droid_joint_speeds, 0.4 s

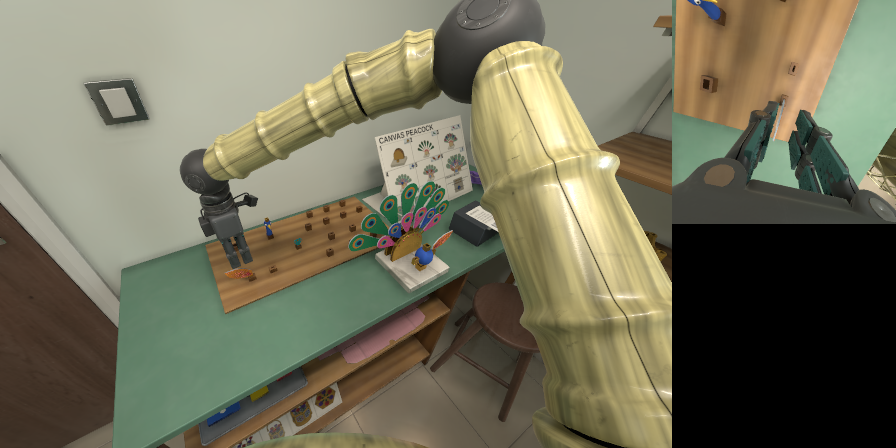R joints 123 -2 62 97 -58 -64 142, 612 240 115, 3 -4 -100, -87 -50 0, 26. Torso joints 496. Base. Head 0 39. Camera 136 0 596, 78 0 -63, 0 -100 0

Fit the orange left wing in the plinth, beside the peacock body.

[-0.04, -0.05, -0.03, -0.02, -0.02, 0.04, 0.02, 0.77, 0.003, 0.000, 0.000, 0.000, 0.00, 0.00]
